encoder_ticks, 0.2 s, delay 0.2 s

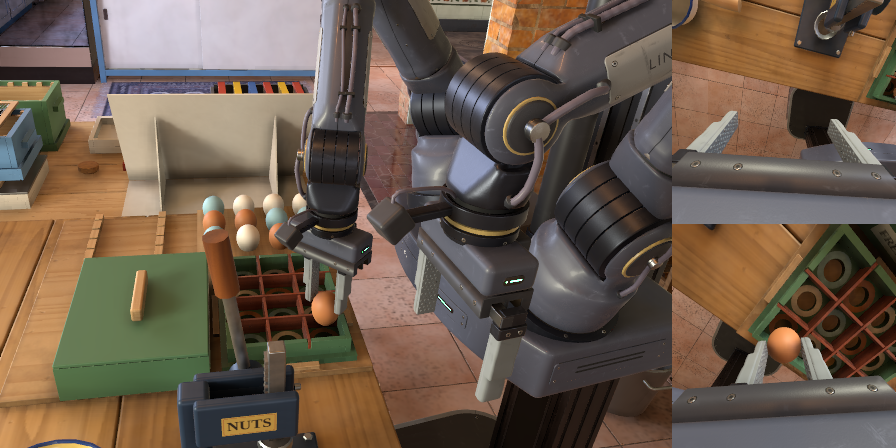R joints -30 45 6 116 -37 37 30, 342 1 99, 0 0 -100, 60 -80 0, 40. L joints 4 -3 -2 117 -22 65 3, 327 303 269, 0 0 -100, 0 -100 0, 110. Torso joints 526. Base. Camera 593 659 631, -32 -81 -50, -94 33 6
1712,2560,2121,3366,1633,2469,2394,40,2098,2017,2023,3381,1796,2787,2080,110,526,0,0,2048

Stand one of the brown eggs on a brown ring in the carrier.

1712,2616,2101,3363,1589,2418,2431,37,2098,2017,2023,3382,1796,2786,2080,110,526,0,0,2048
